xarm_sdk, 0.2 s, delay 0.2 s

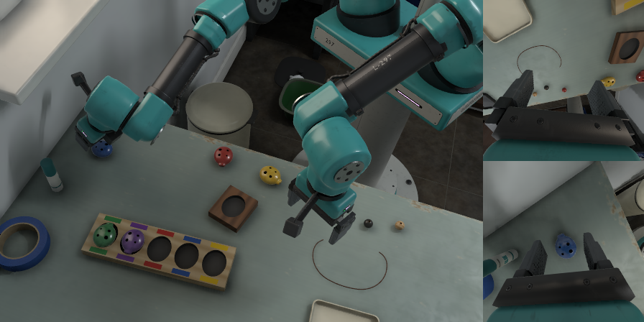R 875 -237 62, 7 -47 -88, -99 -14 0, 64. L 700 263 159, 0 0 -100, 0 -100 0, 94. Camera 1141 501 963, -42 -42 -81, -75 66 4
right.set_servo_cartesian([874.7, -236.5, 61.8, -179.7, -28.4, -82.0])
right.set_gripper_position(578)
left.set_servo_cartesian([699.5, 263.3, 159.3, 180.0, 0.0, 0.0])
left.set_gripper_position(850)

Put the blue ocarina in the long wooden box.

right.set_servo_cartesian([875.8, -237.2, 36.1, -179.7, -28.4, -81.9])
